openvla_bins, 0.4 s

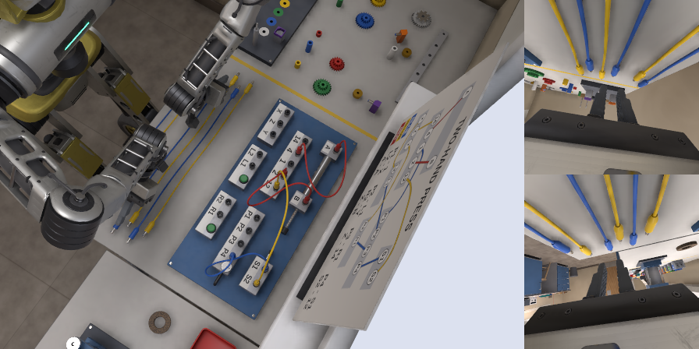R -337 96 1115, -46 81 37, 84 53 -11, 19. L -110 -253 1257, 34 -41 85, -86 -51 10, 19. Base. Camera 1163, 8 -32 -94

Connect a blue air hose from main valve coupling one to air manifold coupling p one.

126 130 132 127 127 127 43 127 129 131 130 129 129 43 128 128 128
